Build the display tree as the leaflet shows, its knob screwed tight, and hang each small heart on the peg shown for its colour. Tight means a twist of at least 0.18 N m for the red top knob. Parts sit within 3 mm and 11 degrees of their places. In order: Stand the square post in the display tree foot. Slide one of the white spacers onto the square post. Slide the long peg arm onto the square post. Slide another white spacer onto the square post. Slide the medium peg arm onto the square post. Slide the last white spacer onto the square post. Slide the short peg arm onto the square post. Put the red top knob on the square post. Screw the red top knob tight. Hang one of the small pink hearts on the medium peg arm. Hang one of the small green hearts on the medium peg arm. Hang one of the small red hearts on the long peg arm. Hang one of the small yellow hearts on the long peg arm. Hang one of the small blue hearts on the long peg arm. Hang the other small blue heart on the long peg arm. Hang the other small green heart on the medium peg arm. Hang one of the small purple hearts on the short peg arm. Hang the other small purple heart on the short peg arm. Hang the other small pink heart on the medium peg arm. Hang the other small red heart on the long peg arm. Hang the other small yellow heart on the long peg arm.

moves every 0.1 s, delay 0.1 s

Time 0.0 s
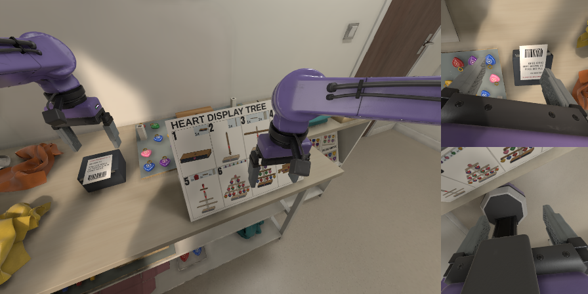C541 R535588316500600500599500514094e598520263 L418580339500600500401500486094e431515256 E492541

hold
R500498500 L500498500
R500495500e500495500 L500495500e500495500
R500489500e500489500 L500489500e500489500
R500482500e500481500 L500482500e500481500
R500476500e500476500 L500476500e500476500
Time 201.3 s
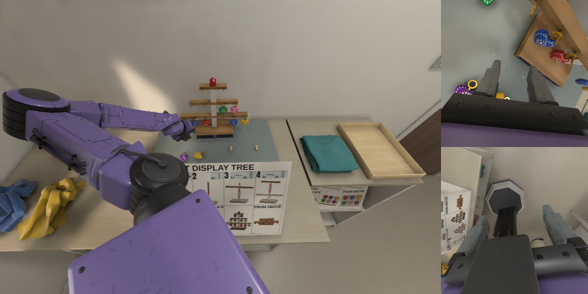C552 R597584237500600500554500416094e575516157 L463658393517586548580459544046e411557316 E557552

L464499522478481490500
L466499524478481491500
L469500525477480492500
L472501527477480493500
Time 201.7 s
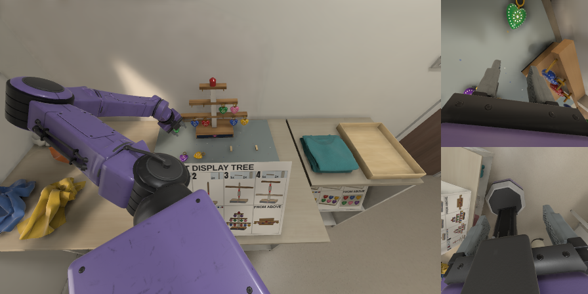C552 R597584237500600500554500416094e575516157 L450657400518594530563466570046e413559321 E557552

L477504531476478495500
L483506533475477497500
L494509532476478498500
L503510526479480499500
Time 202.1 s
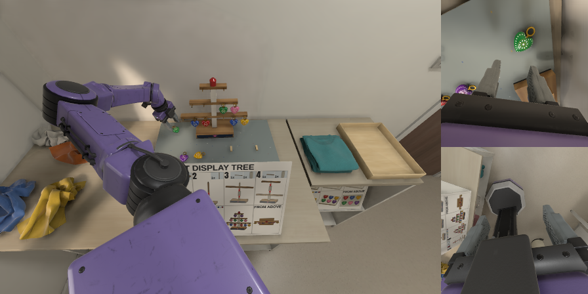C552 R597584237500600500554500416094e575516157 L443659410520598507541485590046e423568335 E557552

L506508517486487500500
hold
hold
hold
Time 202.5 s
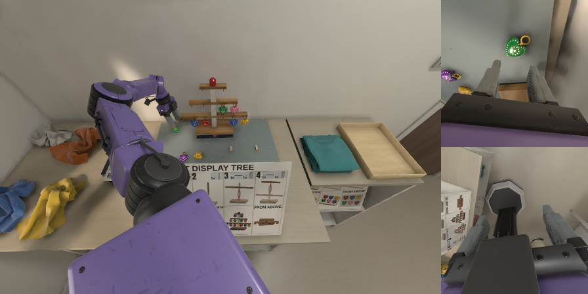C552 R597584236500600500554500416094e574516156 L444661416521598494527500596046e431574342 E557552

hold
L500500500
L501507500500500500511
L501519500
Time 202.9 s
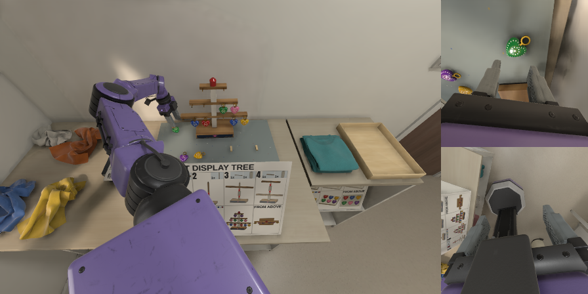C552 R597584237500600500554500416094e575516157 L444661416520598494527500596047e431574342 E557552

L500528499
L500531500
L499527500501499501500
L500522500
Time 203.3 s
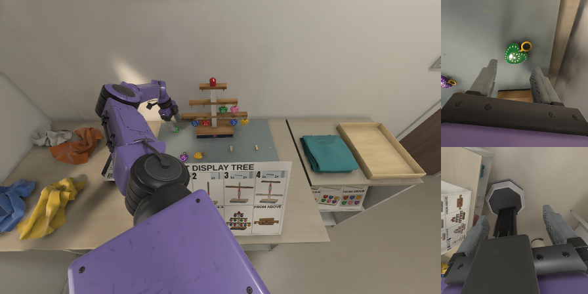C552 R597584237500600500554500416094e575516157 L444670416520598494527500596057e435578345 E557552

L499516500
hold
hold
hold
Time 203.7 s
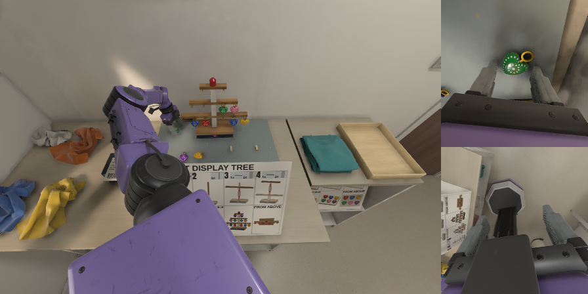C552 R597584237500600500554500416094e575516157 L444675416520598495527500596057e437579346 E557552

hold
L500500500500500500480
hold
hold
hold
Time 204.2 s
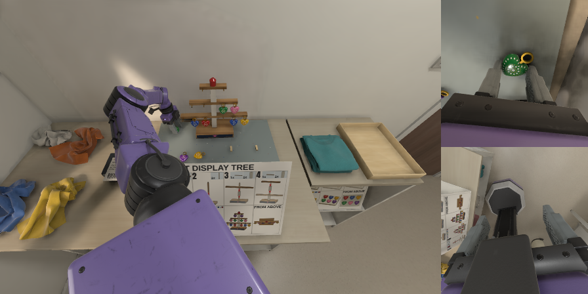C552 R597584237500600500554500416094e575516157 L444675416520598495527500596040e437579346 E557552

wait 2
L500488497
L500476492
L502465478e467471477
L507461462
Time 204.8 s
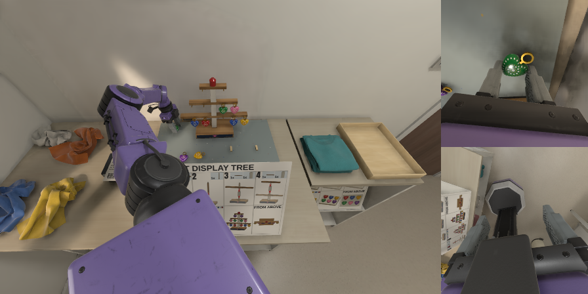C552 R597584236500600500554500416094e575516156 L444669413520598495526500596040e431575342 E557552

L513461448
L520463442
L527467440e472463459
L532470441499501499500
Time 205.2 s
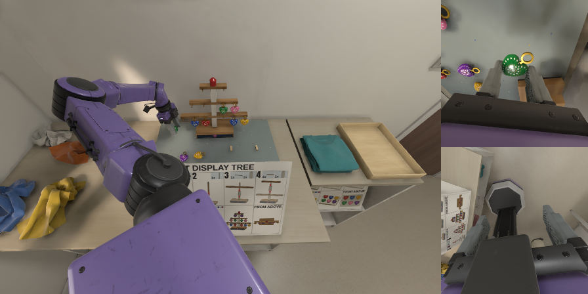C552 R597584237500600500554500416094e575516157 L449657396519598496526499596040e418562329 E557552

L538472446502502499500
L542473453507504499500
L544477468517507500500
L542481483526511501500e494480474
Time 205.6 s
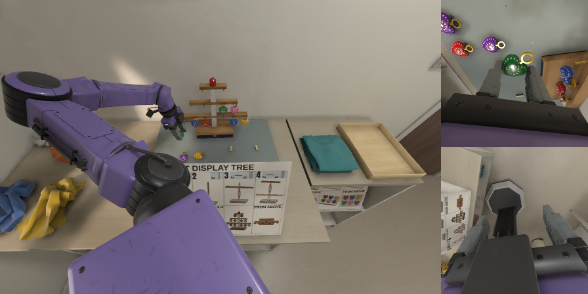C552 R597584237500600500554500416094e575516157 L462648380519598503530491595040e413553316 E557552

L539485497532513502500e498482482
L535488506535514503500
L531489511536513504500
L527490515536513506500
